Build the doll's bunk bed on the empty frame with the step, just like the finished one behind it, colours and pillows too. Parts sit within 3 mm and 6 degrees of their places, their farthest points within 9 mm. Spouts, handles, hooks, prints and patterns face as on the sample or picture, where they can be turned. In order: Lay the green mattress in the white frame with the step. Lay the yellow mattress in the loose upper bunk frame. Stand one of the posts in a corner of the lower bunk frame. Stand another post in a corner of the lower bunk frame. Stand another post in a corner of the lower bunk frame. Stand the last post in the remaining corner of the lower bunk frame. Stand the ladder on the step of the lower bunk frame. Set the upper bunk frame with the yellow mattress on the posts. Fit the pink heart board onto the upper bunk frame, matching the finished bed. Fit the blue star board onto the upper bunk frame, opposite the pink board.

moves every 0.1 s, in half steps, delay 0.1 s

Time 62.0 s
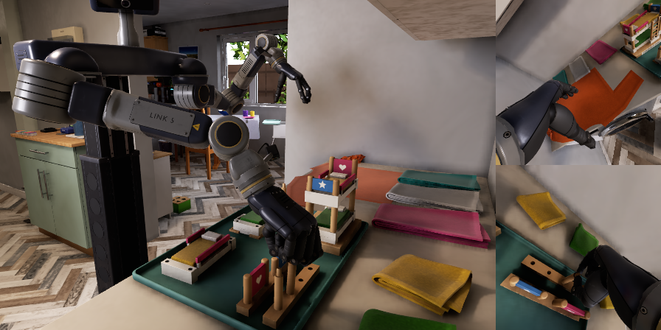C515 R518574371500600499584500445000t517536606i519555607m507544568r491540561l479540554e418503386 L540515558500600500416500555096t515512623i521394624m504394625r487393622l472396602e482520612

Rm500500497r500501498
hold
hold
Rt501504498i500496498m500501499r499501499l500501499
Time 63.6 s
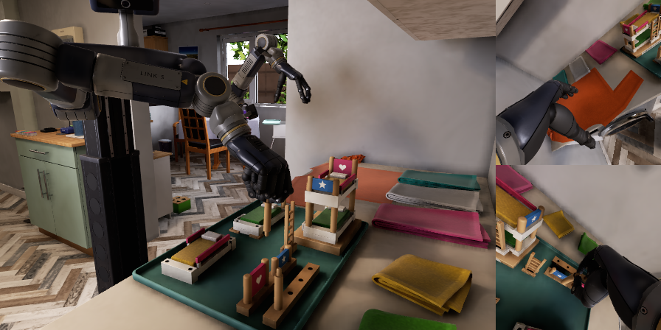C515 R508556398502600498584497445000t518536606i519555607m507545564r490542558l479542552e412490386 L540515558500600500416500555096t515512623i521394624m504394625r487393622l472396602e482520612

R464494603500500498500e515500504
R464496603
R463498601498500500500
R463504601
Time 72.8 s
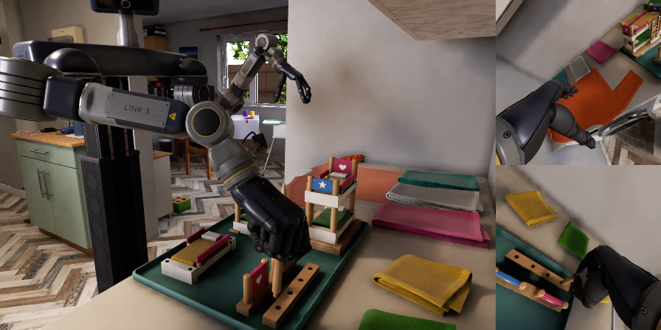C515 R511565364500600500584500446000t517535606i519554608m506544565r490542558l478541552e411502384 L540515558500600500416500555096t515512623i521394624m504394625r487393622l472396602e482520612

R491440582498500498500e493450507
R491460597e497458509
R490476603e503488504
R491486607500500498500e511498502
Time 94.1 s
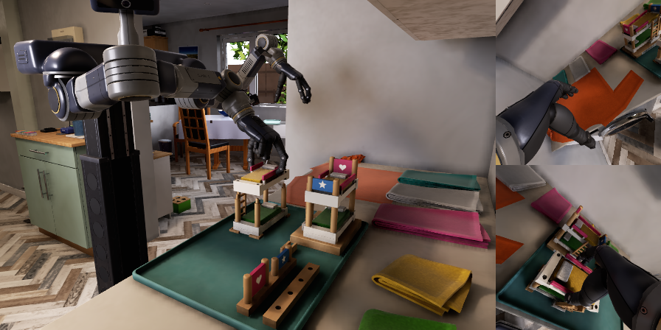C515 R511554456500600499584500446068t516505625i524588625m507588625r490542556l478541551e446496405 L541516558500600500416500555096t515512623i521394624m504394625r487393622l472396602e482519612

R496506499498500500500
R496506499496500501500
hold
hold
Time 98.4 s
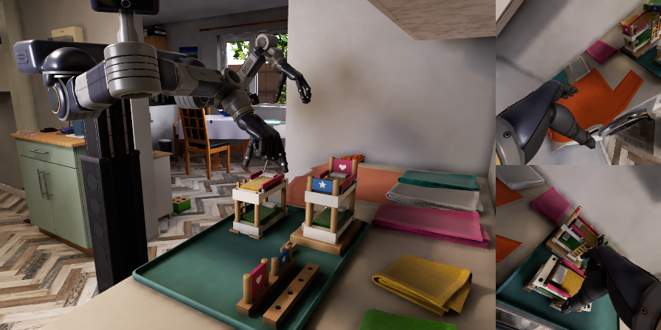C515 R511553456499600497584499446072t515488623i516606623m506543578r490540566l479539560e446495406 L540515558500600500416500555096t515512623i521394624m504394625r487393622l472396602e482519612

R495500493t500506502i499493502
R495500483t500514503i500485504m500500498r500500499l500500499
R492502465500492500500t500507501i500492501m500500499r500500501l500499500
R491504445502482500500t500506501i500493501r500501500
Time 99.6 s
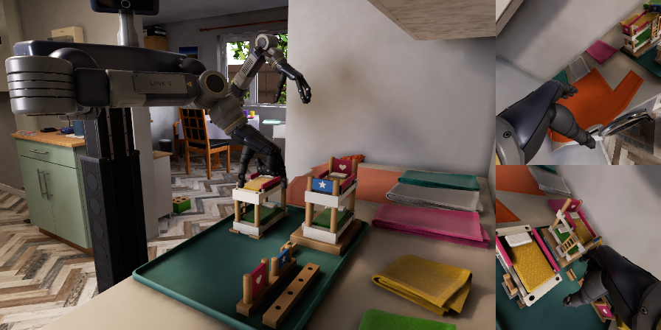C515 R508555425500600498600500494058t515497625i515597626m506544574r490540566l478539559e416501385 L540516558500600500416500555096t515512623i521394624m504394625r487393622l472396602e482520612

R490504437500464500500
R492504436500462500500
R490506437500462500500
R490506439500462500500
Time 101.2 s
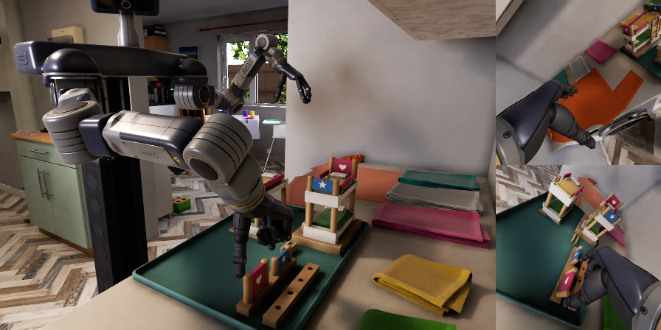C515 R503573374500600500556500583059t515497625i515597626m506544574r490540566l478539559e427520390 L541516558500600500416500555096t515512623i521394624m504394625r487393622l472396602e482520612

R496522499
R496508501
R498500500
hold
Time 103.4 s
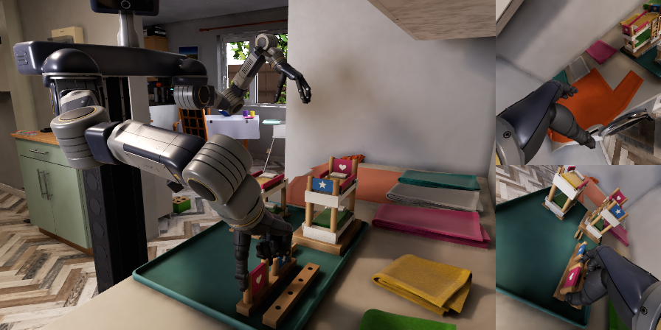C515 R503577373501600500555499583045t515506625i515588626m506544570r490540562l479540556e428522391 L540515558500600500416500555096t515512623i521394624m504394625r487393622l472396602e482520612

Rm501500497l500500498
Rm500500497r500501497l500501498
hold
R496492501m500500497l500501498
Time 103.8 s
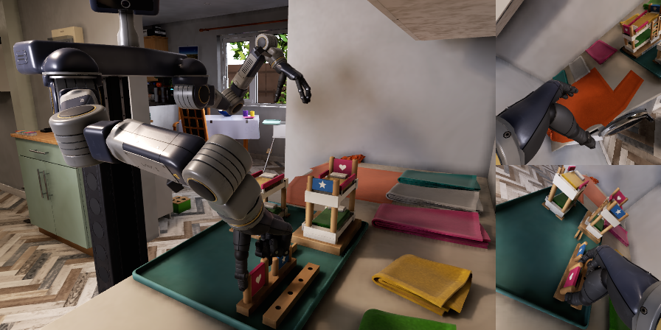C515 R503577373501600500555499583045t515506625i515588626m507544566r490540559l479540553e428521391 L540515558500600500416500555096t515512623i521394624m504394625r487393622l472396602e482520612

R496480501r500501498
R499460506500502500500
R501436516500506500500
R503428532500516500500m500501499r499502499l500501499
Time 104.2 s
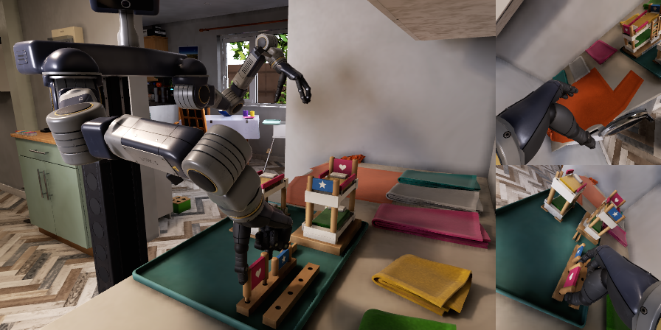C515 R503573374501600500556499583045t515506625i515588626m507544563r490542556l478541552e427520390 L540515558500600500416500555096t515512623i521394624m504394625r487393622l472396602e482520612

R504434550500528500500e443484475
R506444562500536500500
R509454567500538500500
R511460571502538500500
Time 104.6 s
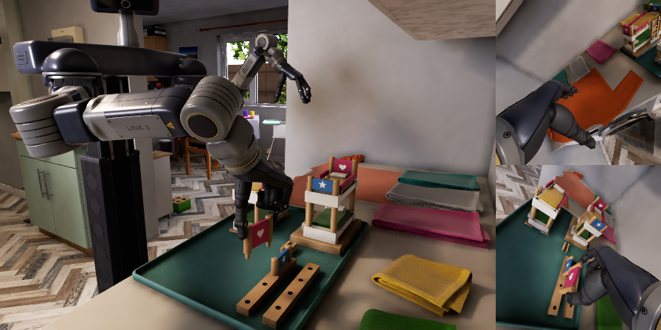C515 R504559383501600499571500571046t515506625i515588626m507545562r490543555l478542551e415516385 L540515558500600500416500555096t515512623i521394624m504394625r487393622l472396602e482520612

R512466573502538500500e472476492
R510470575502536500500
R510472577502536500500
R510474577502538500500
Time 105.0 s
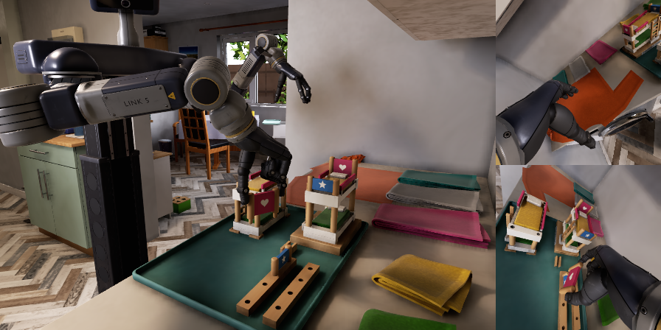C515 R507551400500600500588500548046t515506625i515588626m507545562r490543555l478542551e409511383 L540515558500600500416500555096t515512623i521394624m504394625r487393622l472396602e482519612

R510476577502538500500e511450504
R510478577500538500500e520442509
R512480577500538500500e531438515
R512482577502538500500
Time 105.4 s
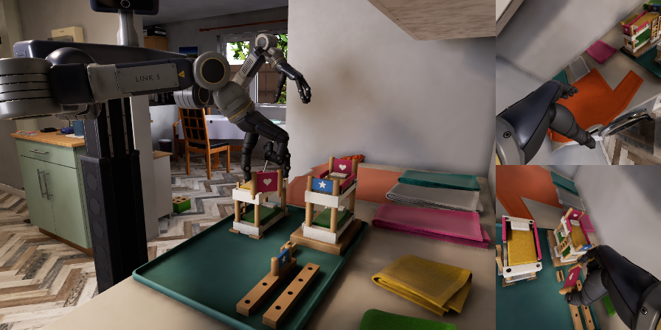C515 R510546417500600499598500521046t515506625i515588626m507545562r490543555l478542551e411500384 L540515558500600500416500555096t515512623i521394624m504394625r487393622l472396602e482520612

R512482577502538500500
R510482577500538500500
R510484577500540500500
R512486577502540500500e572480545
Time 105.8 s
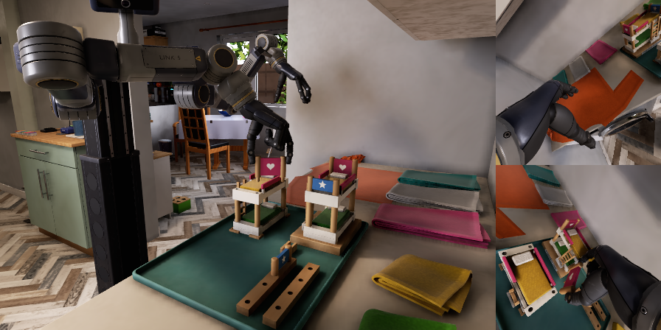C515 R513542434500600499600500492046t515506625i515588626m507545562r490543555l478542551e422488390 L540515558500600500416500555096t515512623i521394624m504394625r487393622l472396602e482519612

R512488577502538500500e577490551
R510492577500538500500e580498558
R510496577500538500500e583510566
R510508577500534500500
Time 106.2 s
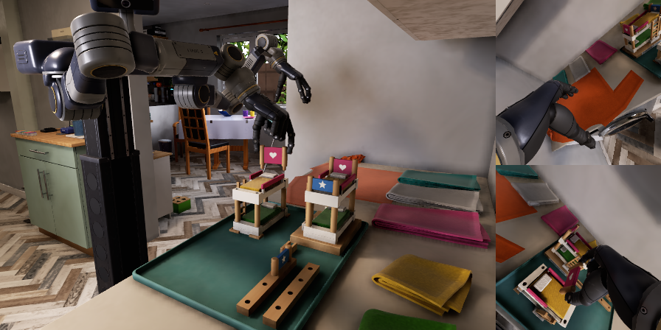C515 R516540452500600499593500463046t515506625i515588626m507545562r490543555l478542551e438485402 L541515558500600500416500555096t515512623i521394624m504394625r487393622l472396602e482519612

R510522573500526500500
R507532554500516500500
R502530526
R499520506
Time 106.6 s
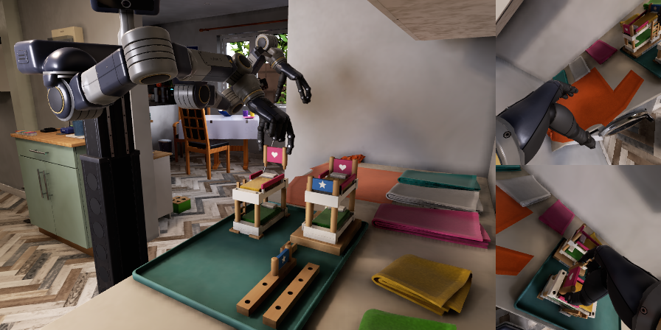C515 R519544467500600499584500445046t515506625i515588626m507545562r490543555l478542551e453488416 L541516558500600500416500555096t515512623i521394624m504394625r487393622l472396602e482519612

R496508499
hold
hold
hold
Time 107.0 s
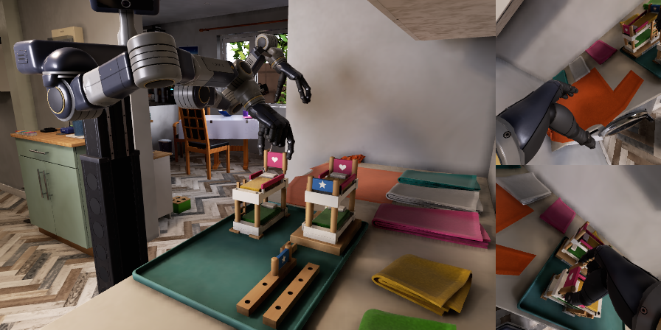C515 R519547468500600499584500445046t515506625i515588626m507545562r490543555l478542551e454489417 L540515558500600500416500555096t515512623i521394624m504394625r487393622l472396602e482519612

R496504499
R493510497
R493514497
R496514499
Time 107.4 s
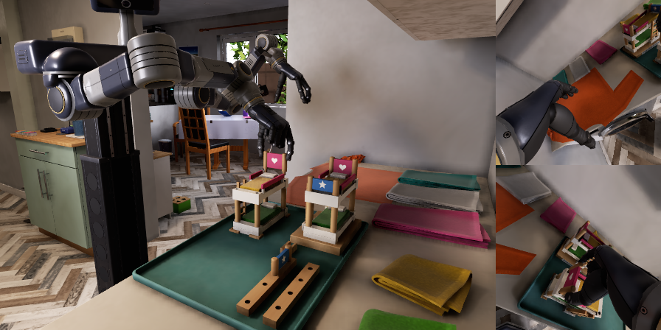C515 R518548468500600499584500445046t515506625i515588626m507545562r490543555l478542551e454490416 L541516558500600500416500555096t515512623i521394624m504394625r487393622l472396602e482519612

R498512500498500500500
R498510500
R496506499
hold
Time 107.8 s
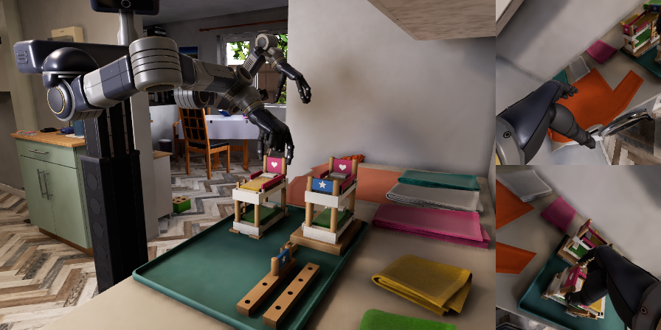C515 R518551468500600498584499445046t515506625i515588626m507545562r490543555l478542551e454491417 L540515558500600500416500555096t515512623i521394624m504394625r487393622l472396602e482519612

hold
hold
R496508499t500520498i501481499m500500501r500500501l501499501e500498502
R498514498t501531495i502470496
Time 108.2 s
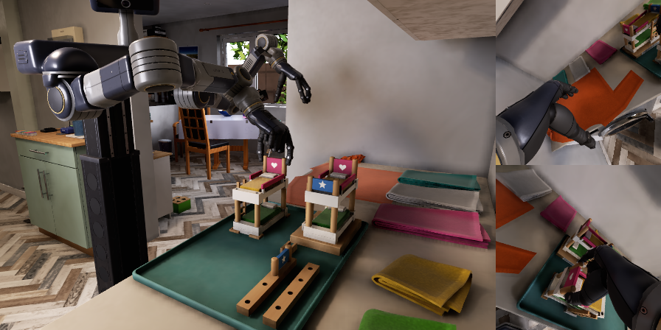C515 R518551468500600499584499445046t515506625i515588626m507545562r490543555l478542551e454492416 L540515558500600500416500555096t515512623i521394624m504394625r487393622l472396602e482519612

R496516501t502533495i503468496
R496518501t502533495i503466495
hold
Rr500500499l500501499
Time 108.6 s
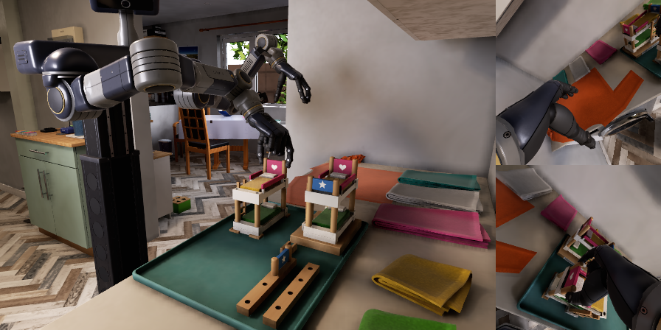C515 R518553468500600498584499445044t514508624i515588625m507545563r490543556l478541552e454492417 L540515558500600500416500555096t515512623i521394624m504394625r487393622l472396602e482519611

R496502499
R496498499
hold
R496498499
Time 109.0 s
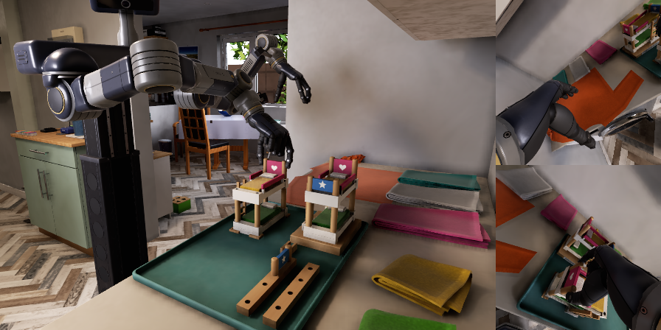C515 R518553468500600498584499445044t514507624i515587625m507545563r490543556l478542551e454492417 L541516558500600500416500555096t515512623i521394624m504394625r487393622l472396602e482520611

Rt504533494m500500499
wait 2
R498498500
Rt501517499i501483499
R498496500t499500500i500500501
Rt500499500i500501500
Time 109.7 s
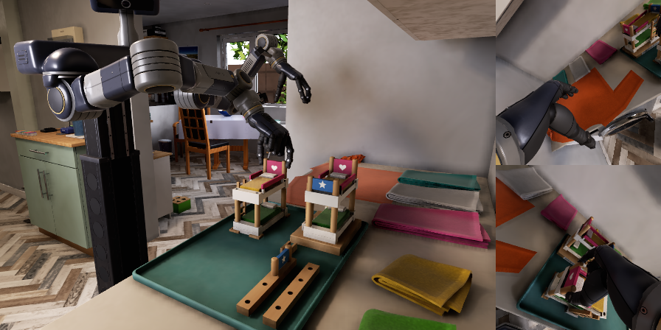C515 R518553468500600498584499445045t515507624i515588625m507545562r490543556l478542551e454492417 L540515558500600500416500555096t515512623i521394624m504394625r487393622l472396602e482519612

Rt500498500i500502500
Rt500497500i500503500
Rt500491500i500508500m500499503r500499502l500499501
R496492499t501486500i500512499m500499506r500497503l501497503
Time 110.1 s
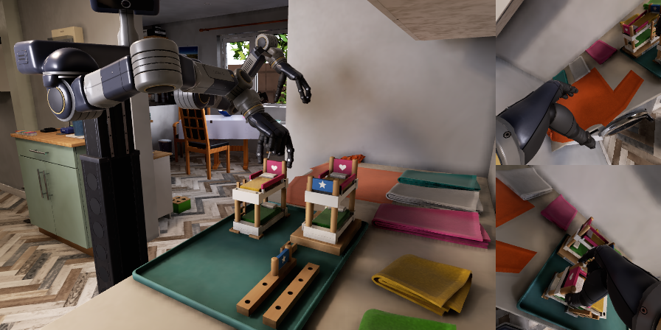C515 R518553468500600498584500445051t514503624i515592626m507545562r490543556l478542551e454492417 L540515558500600500416500555096t515512623i521394624m504394625r487393622l472396602e482519612

R496482499i500508499m500500507r500498506l501498506
R497466492500498500500t500495500m500500506r500499504l500499503
R497450482500496500500m500500505l500500502e481474485
R495450466500488500500t500501500m500499504r500500502l500500502e469474469
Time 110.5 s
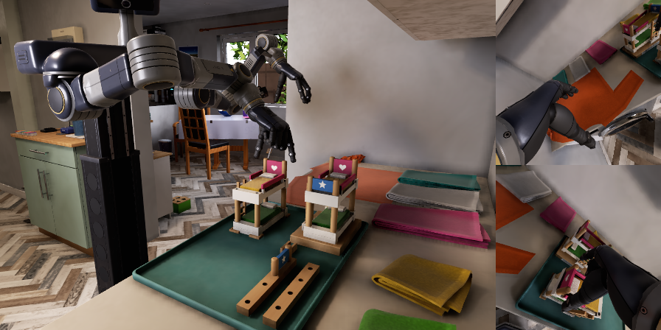C515 R518547467499600498584500446068t515491624i515602625m507544571r490540561l478540555e453490416 L541516558500600500416500555096t515512623i521394624m504394625r487393622l472396602e482519612

R493462446500474500500e453490447
R493476432502466500500r500500502e441502434
R493486428502466500500r500500502l501500502e437510435
R493494430500466498500r500500502e440518443
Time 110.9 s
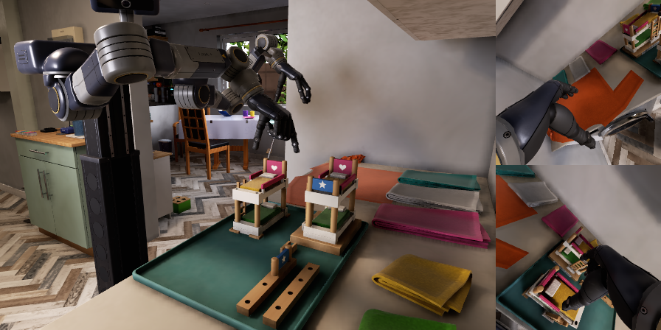C515 R518540454500600499593500464066t515492624i515602625m507543574r490540563l478540558e443487405 L540515558500600500416500555096t515512623i521394624m504394625r487393622l472396602e482519612

R494500434500464500500r500500502e443524450
R496502434500464500500e444532454
R495504432500464500500e447536460
R493508432500464500500e452536467
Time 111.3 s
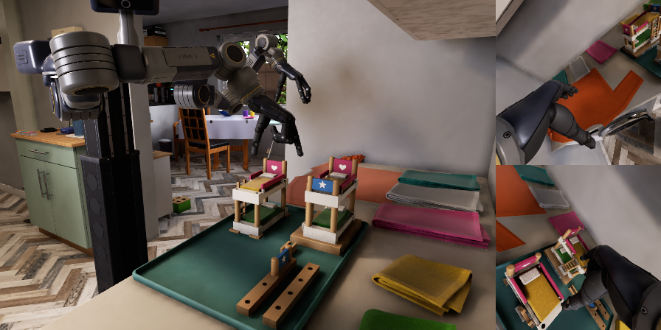C515 R517540439500600499600500491066t515492624i515602625m507543574r490540566l479540559e430492394 L540516558500600500416500555096t515512623i521394624m504394625r487393622l472396602e482520612

R493510430500464500500
R493510432500464500500
R496512434500464500500
R494516434500464500500
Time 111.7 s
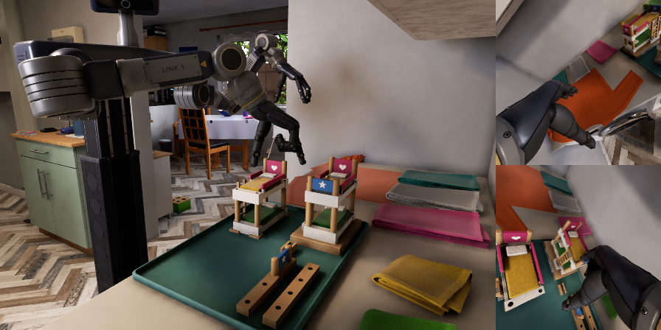C515 R517542424500600500598500518066t515492624i515602625m507543574r490540566l479540559e421501387 L540515558500600500416500555096t515512623i521394624m504394625r487393622l472396602e482520612

R494520434500464498500
R494526436500464498500e498536498
R495530440500462500500
R495534444498462500500
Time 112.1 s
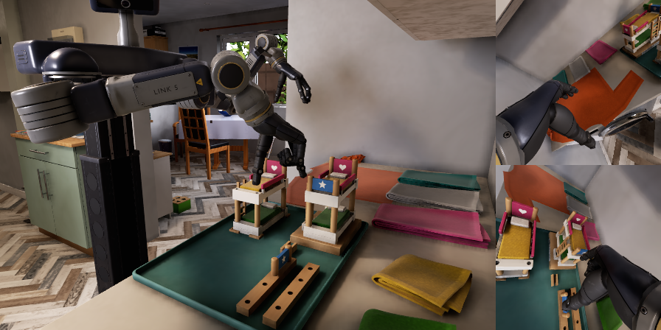C515 R516548410501600500590499544066t515492624i515602625m507543574r490540566l479540559e418511386 L540515558500600500416500555096t515512623i521394624m504394625r487393622l472396602e482520612

R496540448498464500500
R495548454500464500500
R496552460500464500500
R497558466498464500500
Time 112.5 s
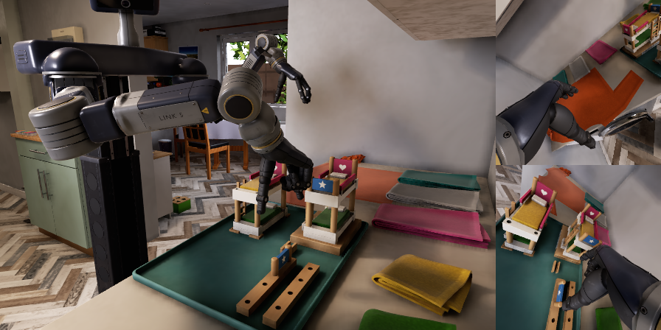C515 R516558399500600501574499568066t515492624i515602625m507543574r490540566l479540559e423518388 L540515558500600500416500555096t515512623i521394624m504394625r487393622l472396602e482520612

R496566474498466498500
R495574483500472498500e540518522
R496576488500482500500
R497562494
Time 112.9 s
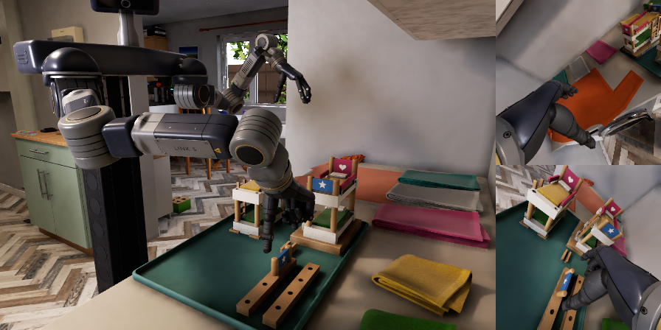C515 R516573393500600501556499583066t515492624i515602625m507543574r490540566l479540559e431522393 L540515558500600500416500555096t515512623i521394624m504394625r487393622l472396602e482520612

R496542499498498500500
R496522501
R498506500
hold
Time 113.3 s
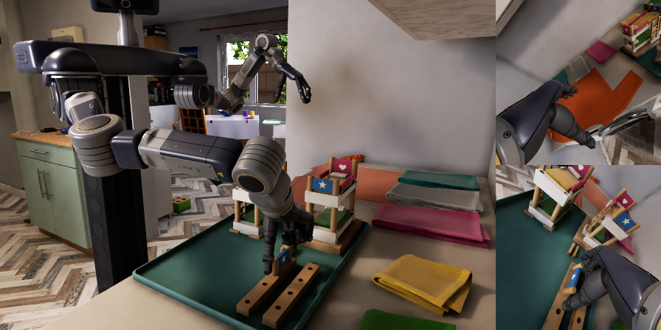C515 R516582393500600500554500584066t515492624i515602625m507543574r490540566l479540559e433526395 L540515558500600500416500555096t515512623i521394624m504394625r487393622l472396602e482520612

hold
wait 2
Rt500507501i500494501
hold
R496498501500500498500t500506500i500495500
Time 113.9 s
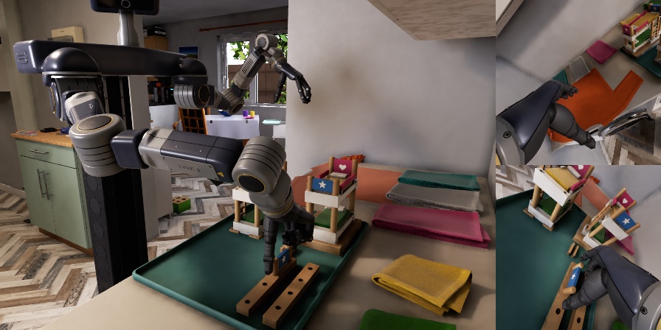C515 R516581393500600500555500584060t515495624i515598626m507543574r490540566l479540559e433526395 L540515558500600500416500555096t515512623i521394624m504394625r487393622l472396602e482520612

Rt500504500i500497500
Rt500503500i500497500
Rt500504500i500496500
Rt500504500
Rt500504500i500497500
Rt500504500i500496500
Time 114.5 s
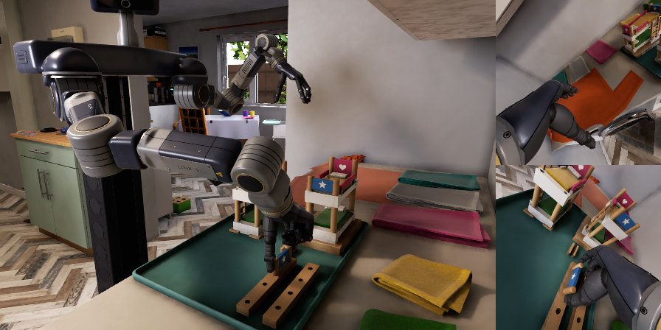C515 R516581393501600500555500584049t515504625i515591626m507543574r490540566l479540559e433527395 L540515558500600500416500555096t515512623i521394624m504394625r487393622l472396602e482520612

Rt500504500
Rt500499500i500501500
Rt500504500i500496500
Rt500509500i500491500m500500497r500500497l500500498
R498488500t501512500i501489500
R496474501500502500500m500500497r500500497l501500497
R493458509500508500500t501513500i501488500m500500497r500500497
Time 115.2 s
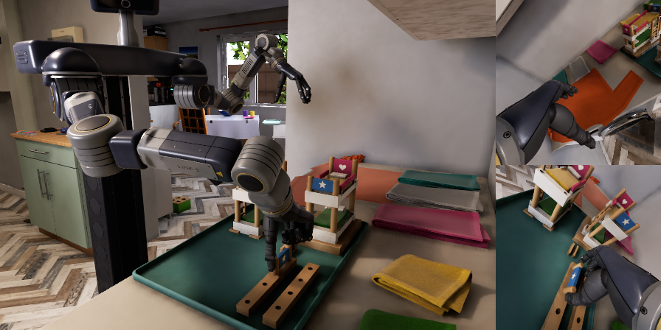C515 R516581393501600500555500584045t515506624i515588625m507543571r490540563l479540558e433526395 L540515558500600500416500555096t515512623i521394624m504394625r487393622l472396602e482520612

R491450518500518500500m500500497l501501498
R489456522500526500500t500512500m500500497r500500497l500500498e455490475
R488466524502532500500m500500497l500500498e452490475
R486472529502536500500m500500497r500501497l500500498e452498479
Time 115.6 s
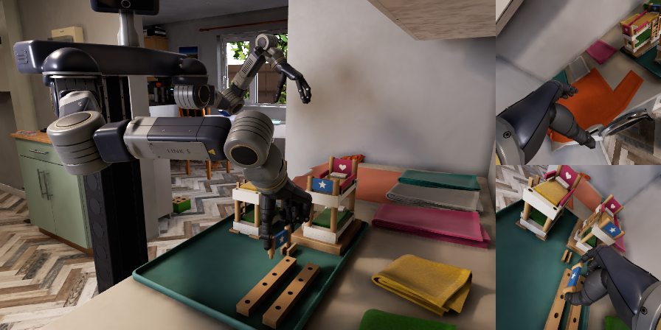C515 R515571396500600500565500576045t515506625i515588625m507543568r490540560l479540555e425524390 L540515558500600500416500555096t515512623i521394624m504394625r487393622l472396602e482520612

R487474530500536500500e457496483
R487476532500536500500m500501498r500501498l500501498e463492486
R487476532500536500500e466486487
R487478532502536500500e470480489
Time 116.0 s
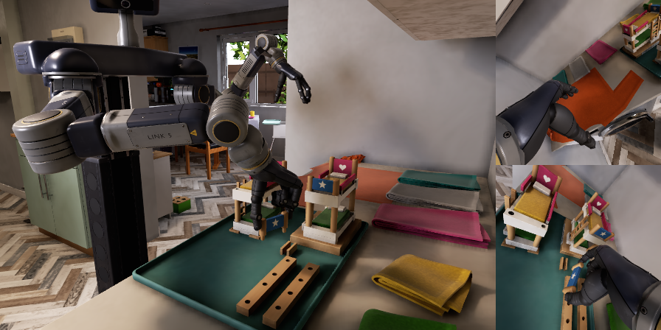C515 R512566403500600500583500556045t515506625i515588625m507544565r490541557l479540552e415523386 L540515558500600500416500555096t515512623i521394624m504394625r487393622l472396602e482520612

R485480533502536500500m500501499r499501499l500501499
R485478533500536500500
R485480533500536500500
R487480534500536500500
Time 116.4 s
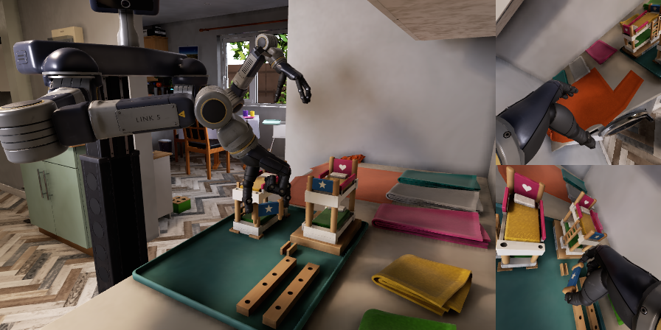C515 R509561410501600500595500531046t515506625i515588625m507545563r490542556l478542551e409517384 L540515558500600500416500555096t515512623i521394624m504394625r487393622l472396602e482520612

R487480534502536500500e504462499
R485482535502536500500
R485482535500536500500
R485482535500536502500
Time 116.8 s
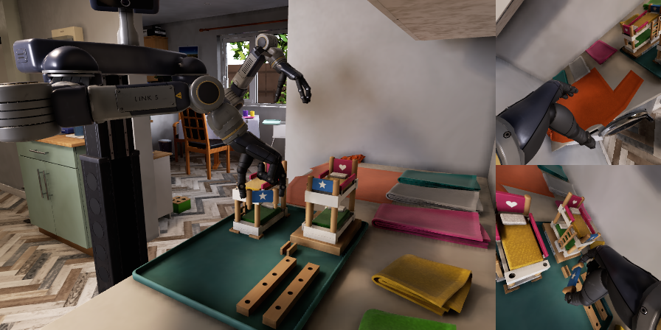C515 R507557418501600500600499504046t515506625i515588625m507545563r490542556l478542551e409510383 L540515558500600500416500555096t515512623i521394624m504394625r487393622l472396602e482519612

R485482535500536502500e528470508
R485482535500536500500e528466510
R485484535500536500500
R485484535502536500500
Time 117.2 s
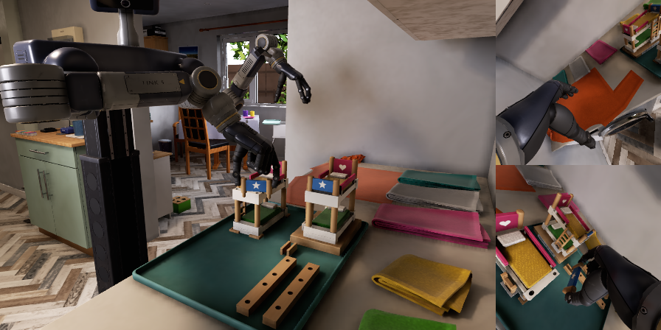C515 R504553426500600499597500476046t515506625i515588625m507545563r490542556l478542551e414503385 L540516558500600500416500555096t515512623i521394624m504394625r487393622l472396602e482520612

R486482537502536500500
R484486539500532500500
R482488541500526500500
R487500530500514500500
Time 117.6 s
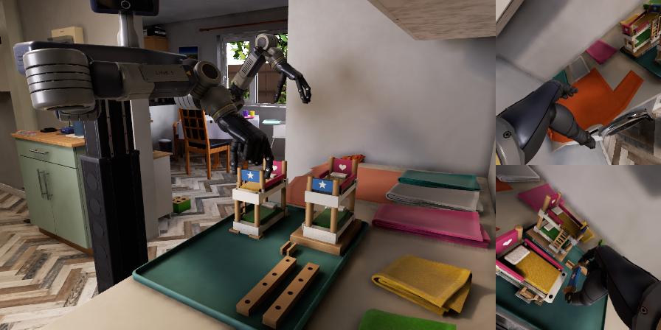C515 R501550434500600500588499452046t515506625i515588625m507545563r490542556l478542551e423498389 L540515558500600500416500555096t515512623i521394624m504394625r487393622l472396602e482520612

R492508515
R495508505
hold
hold
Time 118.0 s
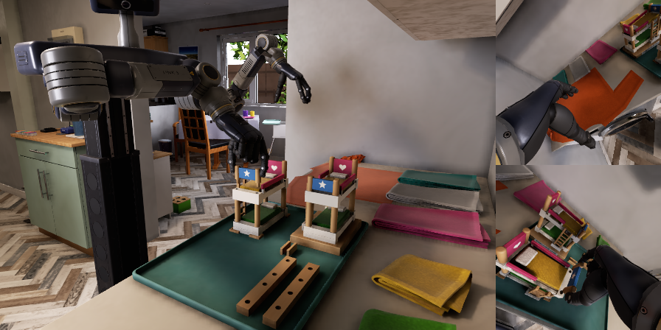C515 R499551438500600499584499446046t515506625i515588625m507545563r490542556l478542551e427498391 L541515558500600500416500555096t515512623i521394624m504394625r487393622l472396602e482520612

hold
R496506499500502500500e502496502
R496512499
R496514499498502500500
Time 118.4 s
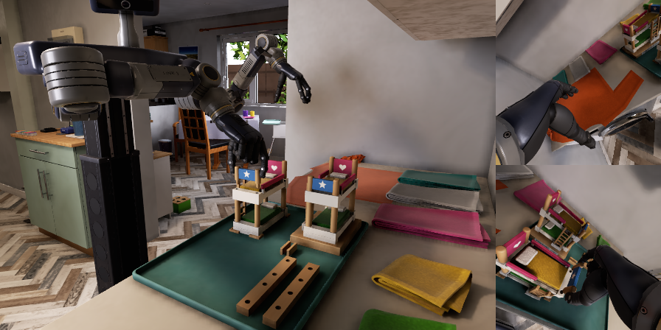C515 R499551438500600499584500446046t515506625i515588625m507545563r490542556l478542551e428497391 L540515558500600500416500555096t515512623i521394624m504394625r487393622l472396602e482520611

R496514499
R496512501
R498510500
R498506498
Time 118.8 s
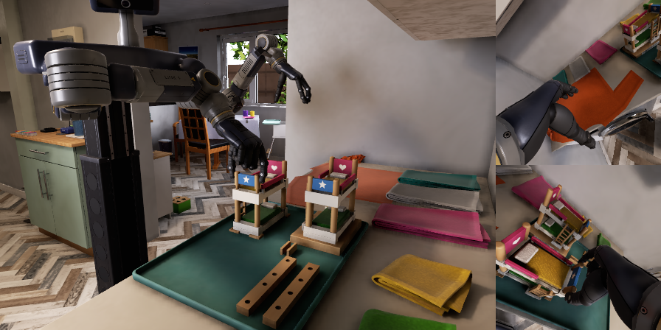C515 R499555438500600499584499445046t515506625i515588625m507545563r490542556l478542551e428499391 L541516558500600500416500555096t515512623i521394624m504394625r487393622l472396602e482520612

hold
R496502499
hold
Rt502516499i501485500r500501500
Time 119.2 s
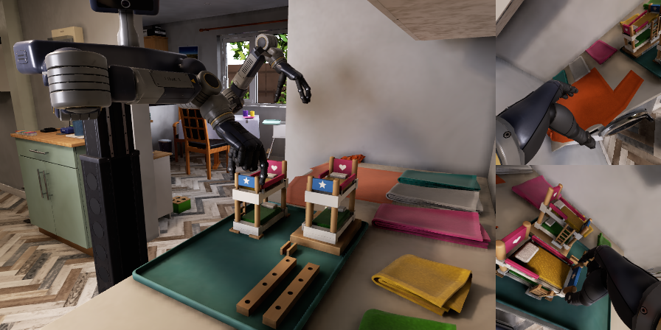C515 R499555438500600498584499445046t515506625i515588625m507545563r490542556l478542551e428499391 L540515558500600500416500555096t515512623i521394624m504394625r487393622l472396602e482520612

R496506501t502526497i502474498m500500501r500501501l501500501
R496512501t503533495i503467496r500501500
R498516498i502467495m500499500
R498518498t502533495i502466495m500500499l500500499
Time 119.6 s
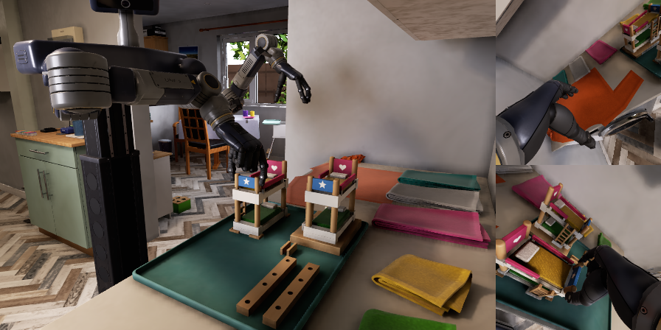C515 R499556438500600498583499445044t515507624i515588625m507545564r490543557l478542552e429500391 L540515558500600500416500555096t515512623i521394624m504394625r487393622l472396602e482519612

R498514498
hold
R496504499
R496498499
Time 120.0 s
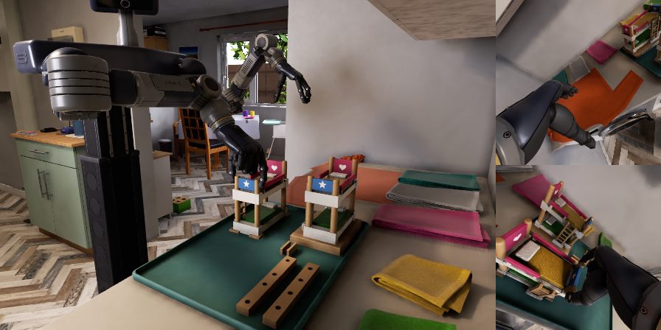C515 R499557438500600498584499445044t515507625i514588625m507545563r490543556l478542551e429500391 L540515558500600500416500555096t515512623i521394624m504394625r487393622l472396602e482519611

hold
hold
hold
R498498498t501517499i502483500
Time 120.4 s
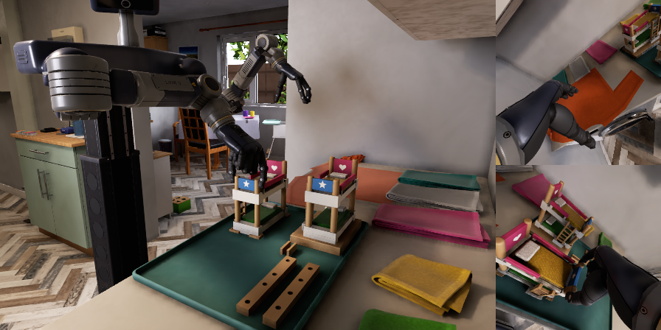C515 R499557438500600499584500445044t515507625i514588625m507545563r490543556l478542551e429500391 L541516558500600500416500555096t515512623i521394624m504394625r487393622l472396602e482520611

Rt499500500i500499500
R498496500t500498500i500501500
Rt500497500i500502500
Rt500497500i500503500
Rt500492500i500508500m500499503r500499502l500499501
